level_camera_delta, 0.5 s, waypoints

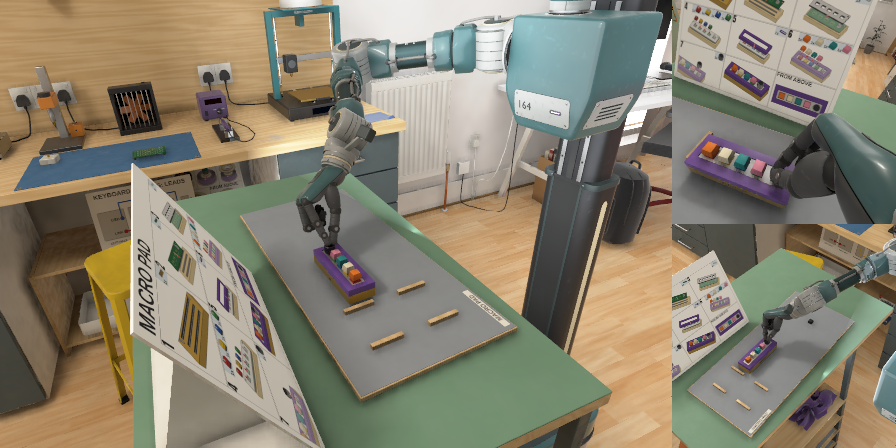R -39 430 716, 19 88 -43, -90 -2 -44, 0, tips 15 39 125, 17 51 125, 6 44 72, -10 40 64, -21 39 58. Base. Camera 501, -3 49 87, 100 6 0

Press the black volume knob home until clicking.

R502515501502500499500t501515495i502487495m500500495r500500495l500500496 B500500500
